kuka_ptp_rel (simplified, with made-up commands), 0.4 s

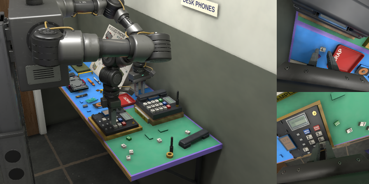R joints 85 1 -120 125 -68 -21 27, 308 -73 72, 0 0 -100, 8 -100 0, 19. L joints 87 22 -123 91 -56 -3 -91, 519 204 42, 0 0 -100, -94 -34 0, 28. Torso joints 809. Base. Camera 27 -1367 881, 26 85 -45, 95 -30 0

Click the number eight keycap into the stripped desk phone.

R: PTP_REL {A1 -1.79, A2 -5.18, A3 0.06, A4 -3.10, A5 -0.66, A6 0.11, A7 -2.59}
R: GRIP(0.0)
L: PTP_REL {A1 0.07, A2 -0.07, A3 0.03, A4 0.00, A5 -0.10, A6 0.07, A7 0.07}
